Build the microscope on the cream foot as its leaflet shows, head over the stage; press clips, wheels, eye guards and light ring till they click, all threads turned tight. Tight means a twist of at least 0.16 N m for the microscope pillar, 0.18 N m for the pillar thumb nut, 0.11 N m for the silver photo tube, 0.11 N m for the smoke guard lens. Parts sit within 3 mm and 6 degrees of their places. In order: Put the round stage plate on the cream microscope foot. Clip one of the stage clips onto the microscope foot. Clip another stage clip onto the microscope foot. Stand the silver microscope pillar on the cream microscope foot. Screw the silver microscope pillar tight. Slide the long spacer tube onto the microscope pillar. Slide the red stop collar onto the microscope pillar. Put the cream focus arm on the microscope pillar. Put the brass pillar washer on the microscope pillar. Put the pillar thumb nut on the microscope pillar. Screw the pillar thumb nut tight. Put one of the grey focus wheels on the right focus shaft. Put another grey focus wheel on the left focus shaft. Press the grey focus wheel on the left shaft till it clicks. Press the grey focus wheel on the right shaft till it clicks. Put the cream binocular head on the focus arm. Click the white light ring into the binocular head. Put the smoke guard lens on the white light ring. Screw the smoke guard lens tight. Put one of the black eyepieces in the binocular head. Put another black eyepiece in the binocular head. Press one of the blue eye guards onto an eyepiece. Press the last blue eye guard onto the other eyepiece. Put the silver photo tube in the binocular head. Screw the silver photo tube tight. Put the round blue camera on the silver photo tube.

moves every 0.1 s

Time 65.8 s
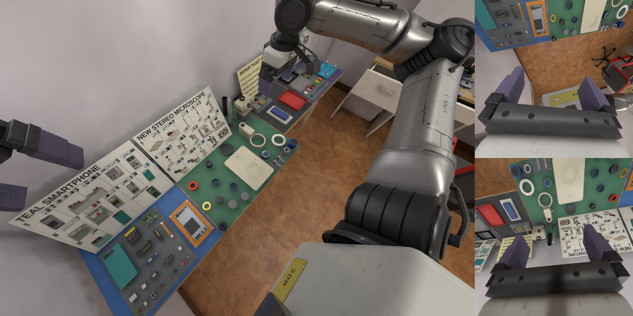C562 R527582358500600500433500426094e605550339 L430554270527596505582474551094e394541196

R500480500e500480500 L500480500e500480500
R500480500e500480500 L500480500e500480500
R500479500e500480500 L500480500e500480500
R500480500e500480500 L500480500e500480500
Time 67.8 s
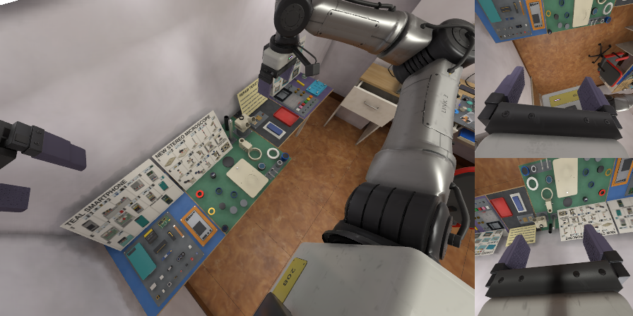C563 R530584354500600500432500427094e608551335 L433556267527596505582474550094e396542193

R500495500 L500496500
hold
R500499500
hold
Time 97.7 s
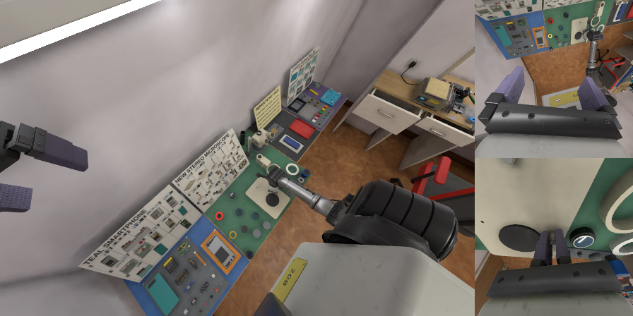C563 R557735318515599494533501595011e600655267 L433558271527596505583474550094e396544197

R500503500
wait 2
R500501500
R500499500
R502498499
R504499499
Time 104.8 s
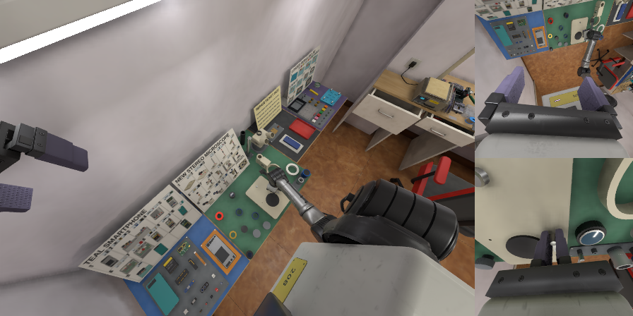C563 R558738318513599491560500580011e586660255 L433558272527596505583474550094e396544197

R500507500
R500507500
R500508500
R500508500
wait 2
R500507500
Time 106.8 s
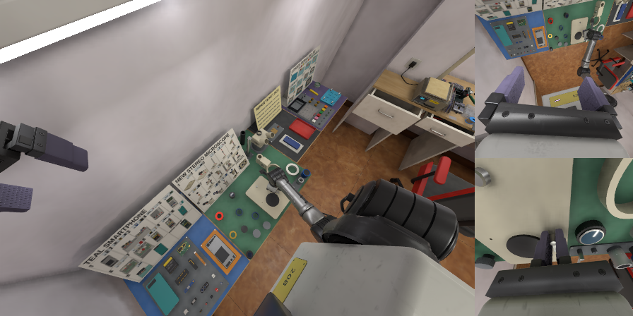C563 R558737318513599491559500580011e585660255 L433558272527596505583474550094e396544197

hold
R500499500
hold
hold
R500502500
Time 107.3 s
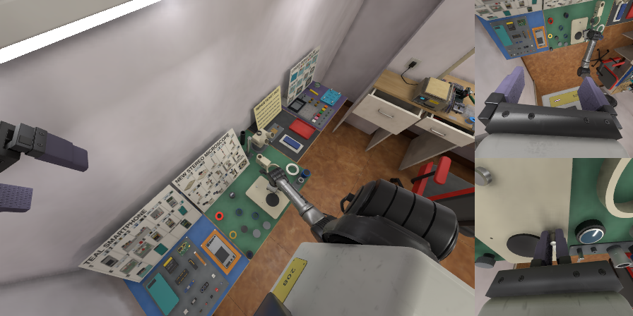C563 R558736318513599491559500580011e585660255 L433558271527596505583474550094e396544197

R500505500
R500507500
R500507500
R500507500
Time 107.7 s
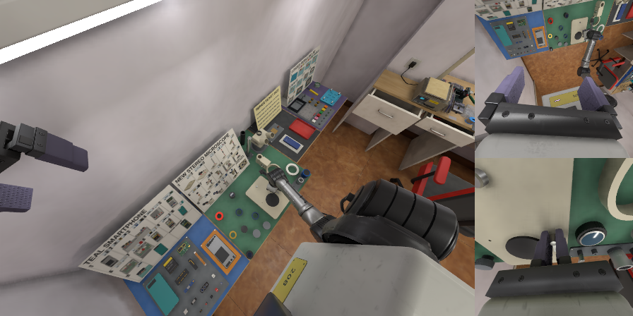C563 R558738318513599491559500580011e585660255 L433558272527596505583474550094e396544197

R500508500
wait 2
R500507500
R500505500
R500503500
R500500500
R500498500
R499497500
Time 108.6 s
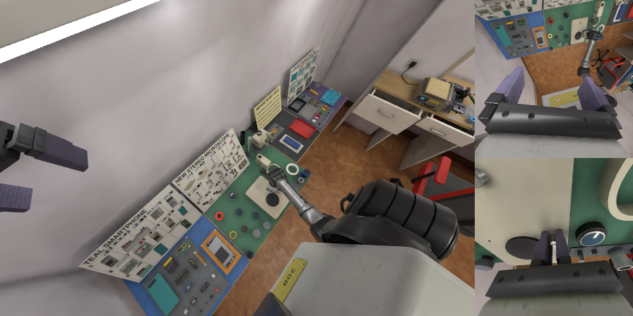C563 R558738318513599491560500580011e585660255 L433558271527596505583474550094e396544197

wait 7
R500500500
hold
hold
hold
R500500500500500500511
R500498500
R500497500
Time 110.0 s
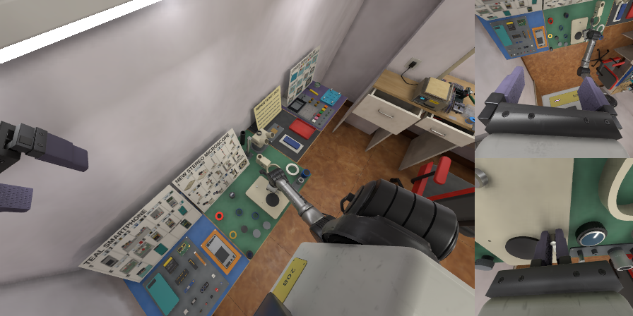C563 R558738318513599491560500580011e585660255 L433558271527596505583474550094e396544197

hold
hold
hold
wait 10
R499495500
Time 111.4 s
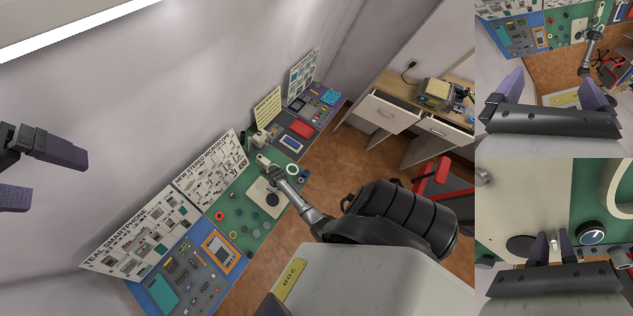C563 R558737318513599491560500580022e585660255 L433558272527596505583474550094e396544197

R499489502
R502482507500498501500
R508476515500494501500
R519473527499487502500
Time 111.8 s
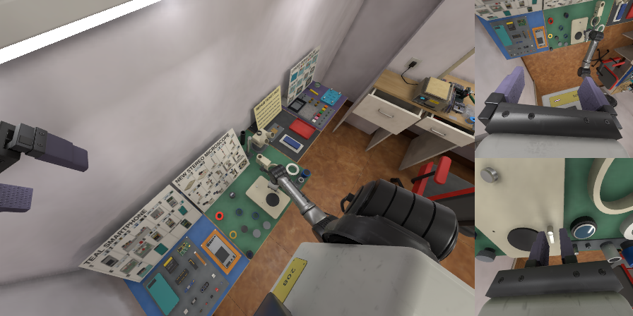C563 R559730321512599491557500582022e588659255 L433558271527596505583474550094e396544197

R529474537499479504509e534489530
R536477541498470508500e543483536
R537479538498463510500e545478536
R534483530498460512500
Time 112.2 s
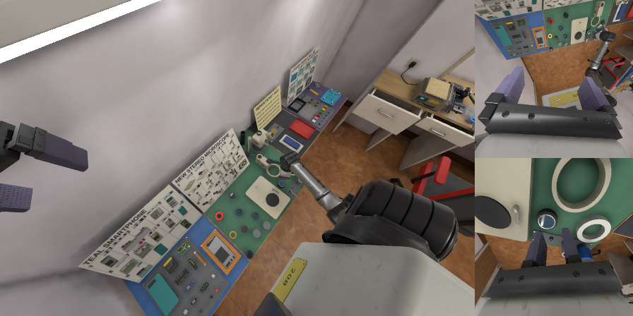C563 R570721334507599493527505596029e603653268 L433558272527596505583474550094e396544197

R530487524498459514500
R526490518499458515500
R524491514500458515500
R521493509502459515500
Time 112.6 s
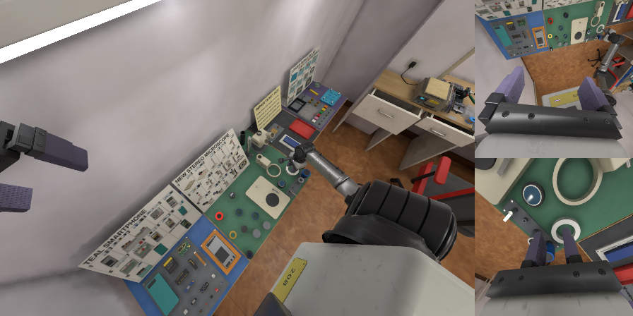C563 R582716344492599491467506594031e618643278 L433558272527596505583474550094e396544197

R519494506503459514500
R518496503504459513500
R518498501506459511500
R517499497509459509500
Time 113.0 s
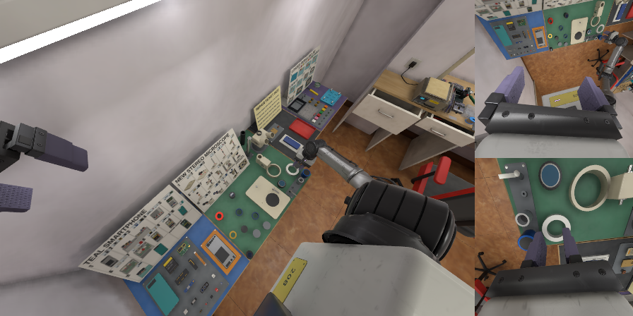C563 R591714346479597487417489554031e625635282 L433558272527596505583474550094e396544197

R515501492510459506500
R512504487512459501500
R509507483513459497500
R502510474512460493500
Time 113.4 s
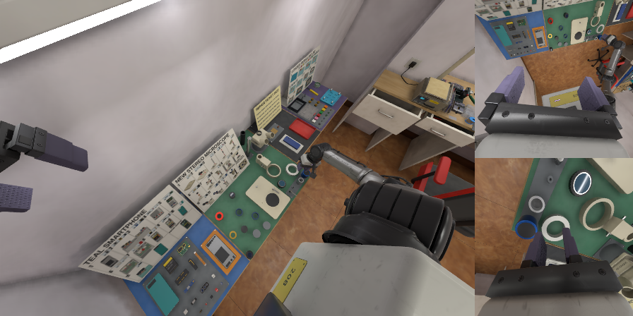C563 R596715341483598491402483496031e632629280 L433558271527596505583474550094e396544197

R495513467511460490500
R484516460509461491500
R477519456506463493500
R473520459503469496500
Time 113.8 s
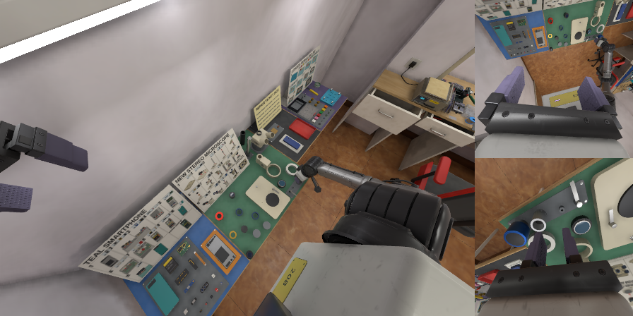C563 R591722326498600499418498443031e635627276 L433558272527596505583474550094e396544197

R474520466501476498500
R482516479500486500500
R491511489500494500500
R497505496
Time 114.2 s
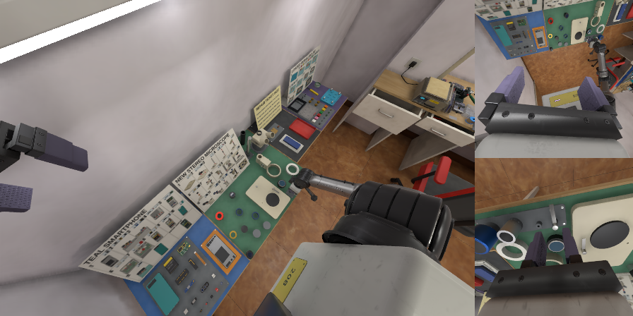C563 R583728316500600500434500425031e632631274 L433558272527596505583474550094e396544197

R499502499
hold
hold
hold
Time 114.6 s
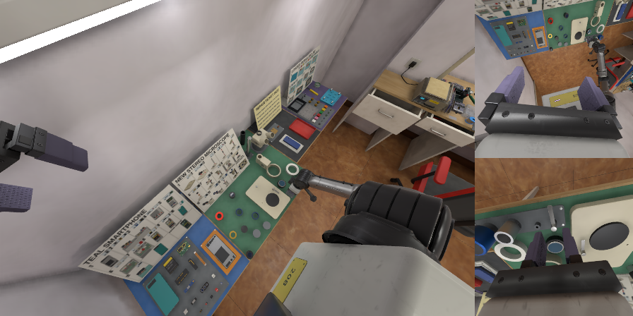C563 R583729315500600500434500425031e631631274 L433558272527596505583474550094e396544197

R500504500
R500509499
R500516499
R500520499
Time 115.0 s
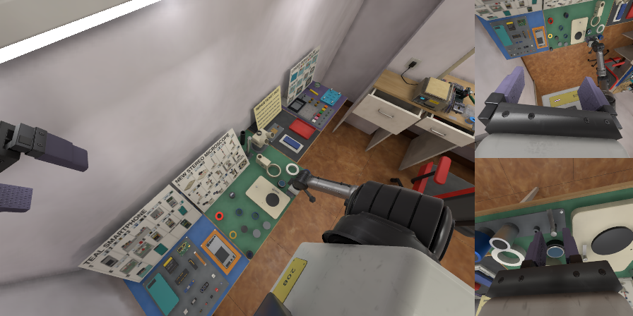C563 R583734315500600500434500425031e629633274 L433558271527596505583474550094e396544197

R499517500
R500511500
R501505501
hold
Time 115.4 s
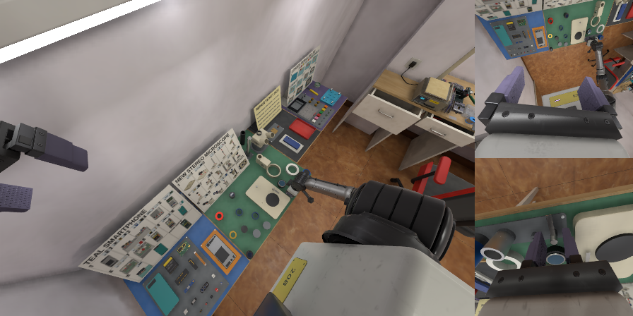C563 R583738315500600500434500425031e627636274 L433558271527596505583474550094e396544197

hold
R499500500500500500470
R500500500
hold
hold
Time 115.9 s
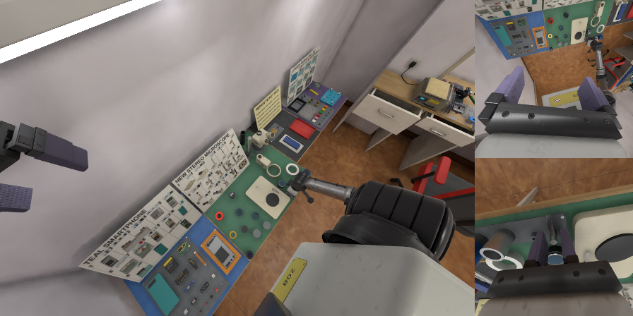C563 R583738315500600500434500425020e627636274 L433558271527596505583474550094e396544197

R500500500
hold
hold
hold
R500495500
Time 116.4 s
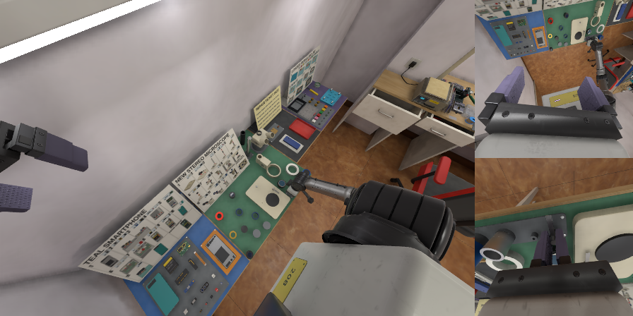C563 R583738315500600500434500425011e627636274 L433558272527596505583474550094e396544197

R499490500
R494483499
R485479498499500500500
R470480495498500500500
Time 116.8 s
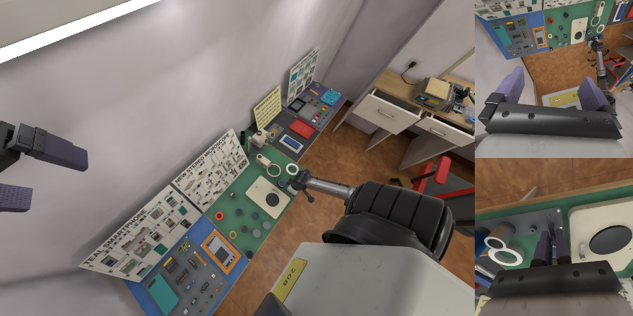C563 R580732315500600500434500425011e629634274 L433558271527596505583474550094e396544197

R456485491496500500500
R445492485495499500500
R442497481495499499500
R443501477498500499500
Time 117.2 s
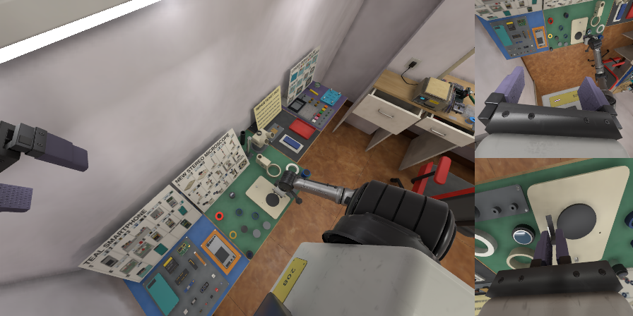C563 R560727310501600494434496425011e620641275 L433558272527596505583474550094e396544197

R446504474501501500500
R455508475504501501500
R466510479505501501500
R481509487504500501500
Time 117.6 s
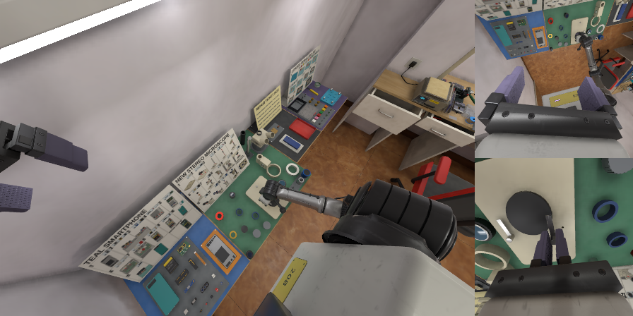C563 R542730301501600497434498425011e608650269 L433558271527596505583474550094e396544197

R492507493
R498504498501500500500
R500502499
hold
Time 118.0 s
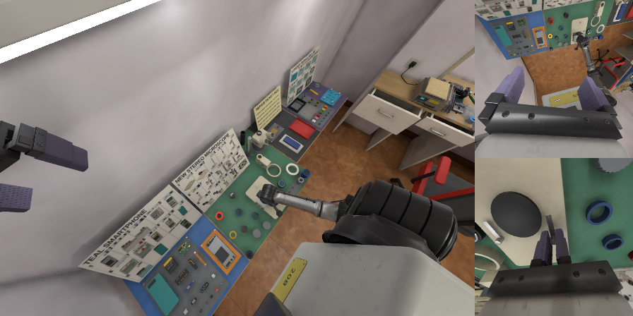C563 R539732298500600500433500425011e606652267 L433558271527596505583474550094e396544197

hold
hold
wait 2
R500502500
R500504500
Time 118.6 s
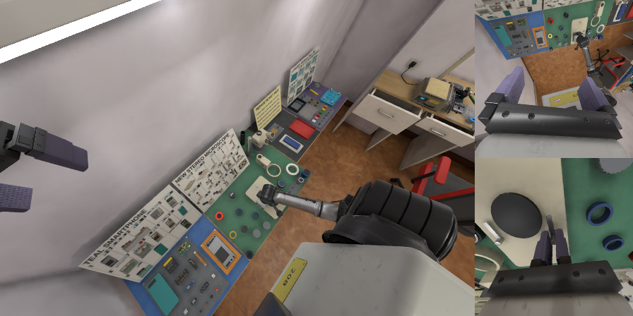C563 R539733298500600500433500425011e606652267 L433558272527596505583474550094e396544197

R500505500
R500505500
R500505500
hold
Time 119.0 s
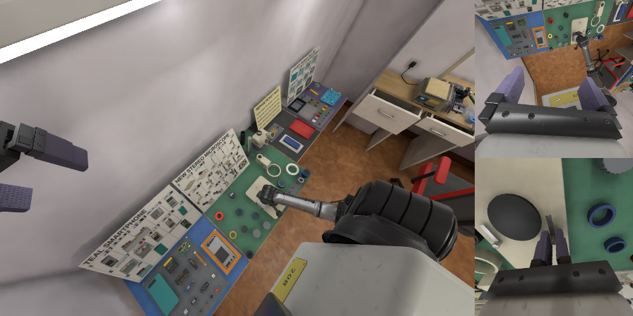C563 R539734298500600500434500425011e605652267 L433558272527596505583474550094e396544197

R500502500
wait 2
R500500500
R500498500
hold
R500498500
hold
